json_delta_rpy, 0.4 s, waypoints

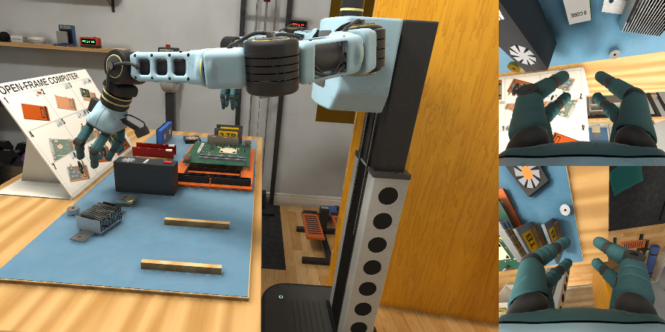R 400 -320 144, 0 0 -100, -14 -99 0, 30, tips 19 -23 131, 19 24 131, -19 23 131, -19 -23 131. L 648 302 126, 42 -9 -90, 19 98 -1, 35, tips 19 26 131, 19 -26 131, -19 -25 131, -19 25 131. Base. Camera 289 1030 396, 1 -94 -35, -100 -4 6

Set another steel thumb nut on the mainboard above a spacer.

{"right": {"position": {"x": 0.2, "y": -0.2, "z": -0.1}, "index": {"index_x": 0.0, "index_y": 0.5, "index_z": -0.1}, "middle": {"middle_x": 0.0, "middle_y": -0.3, "middle_z": 0.1}, "ring": {"ring_x": 0.0, "ring_y": 0.3, "ring_z": 0.1}}, "left": {"position": {"x": 38.2, "y": 67.6, "z": -58.6}, "rotation": {"roll": -0.4, "pitch": -4.3, "yaw": 14.7}, "index": {"index_x": 0.0, "index_y": -0.1, "index_z": -0.1}, "middle": {"middle_x": 0.0, "middle_y": -0.1, "middle_z": -0.1}, "ring": {"ring_x": 0.0, "ring_y": 0.4, "ring_z": -0.2}}, "base": {"forward": 0.0, "left": 0.1, "turn_left": 0.0}}
